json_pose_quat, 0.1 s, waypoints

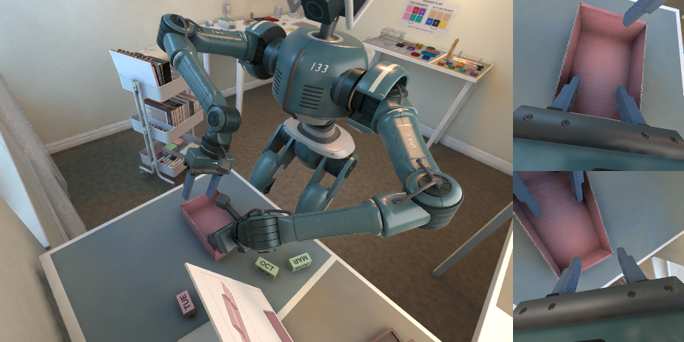R 492 21 868, 40 0 -92, 90 -20 40, 58. L 490 123 809, -6 -65 -76, -100 9 1, 58. Base. Camera 736 425 1375, -56 -49 -67, -72 69 9
{"right": {"position": [0.492, 0.021, 0.868], "rotation": [0.131, 0.757, 0.620, 0.159], "gripper": 0.058}, "left": {"position": [0.490, 0.123, 0.809], "rotation": [0.258, 0.633, -0.692, 0.233], "gripper": 0.058}, "base": [0.000, 0.000, 0.000]}

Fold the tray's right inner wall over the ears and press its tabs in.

{"right": {"position": [0.492, 0.013, 0.886], "rotation": [0.103, 0.756, 0.626, 0.160], "gripper": 0.098}, "left": {"position": [0.491, 0.124, 0.837], "rotation": [0.257, 0.632, -0.694, 0.231]}, "base": [-0.001, 0.000, 0.000]}
